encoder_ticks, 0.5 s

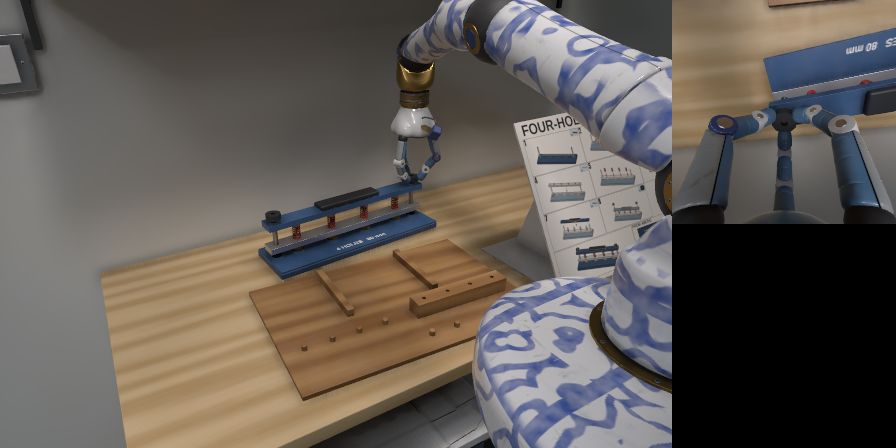R joints 5 67 -18 43 17 71 -70, 688 -131 111, 1 0 -100, 61 79 0, 23, tips 0 -19 146, 18 9 146, -16 10 146. Torso joints 569. Base. Camera -121 462 488, 80 -40 -44, -46 -89 -4
2109,2807,1844,2542,2246,2859,1247,23,0,-19,146,18,9,146,-16,10,146,569,0,0,2048

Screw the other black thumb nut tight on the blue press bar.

2078,2818,1747,2542,2341,2872,1858,8,0,-3,139,-2,-1,134,2,-4,135,569,0,0,2048
